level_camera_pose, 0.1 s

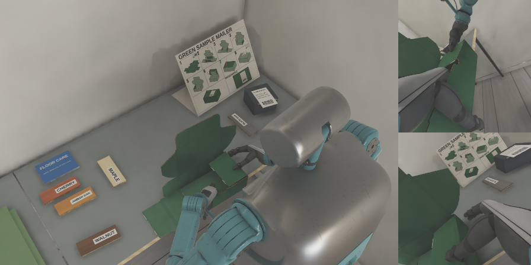R 150 1289 976, -90 38 -22, -10 32 94, 90, tips 17 -4 125, 21 100 126, 4 101 125. L 54 1352 810, 4 99 12, -36 13 -92, 96, tips 16 6 123, 21 -106 124, 4 -107 125. Base. Camera 2181, 1 75 66, 100 -1 0
R538822494410538478490532594090t500500500i500500500m500500500 L514838452504599512464513408096t500500500i500500500m500500500 B500500500

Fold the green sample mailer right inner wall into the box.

R538823494410540480493534594085t496504501i500501499m500498500 L514839452504599510463510408096i500500501
